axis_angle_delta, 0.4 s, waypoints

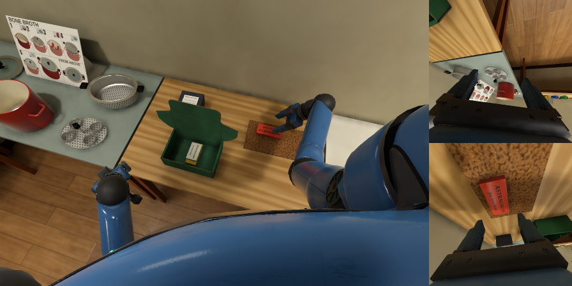R 507 -434 101, 29 46 -84, -84 54 0, 72. L 409 266 208, 55 32 -77, -50 87 0, 94. Base. Camera 91 -17 895, 44 -12 -89, -27 -96 0

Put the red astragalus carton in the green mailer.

right position: 1.3 1.7 -7.6
left position: 0.0 0.0 0.0
base: 0.0 0.0 0.0
